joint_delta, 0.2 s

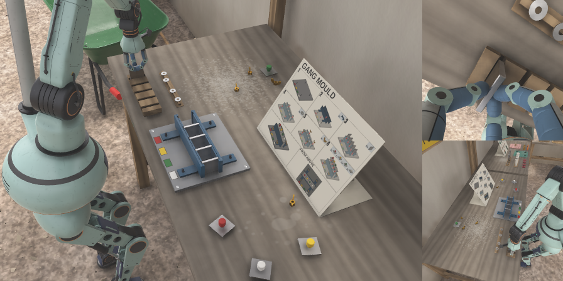R joints -40 19 116 -9 39 144, 310 276 72, 0 0 -100, -13 -99 0, 4, tips 0 -13 146, 6 6 143, -6 6 143. Torso joints 256. Base. Camera -124 -1120 1076, 35 62 -70, 87 -49 0

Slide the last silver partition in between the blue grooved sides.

R520464510509524471496t500513494i489492493m510492493
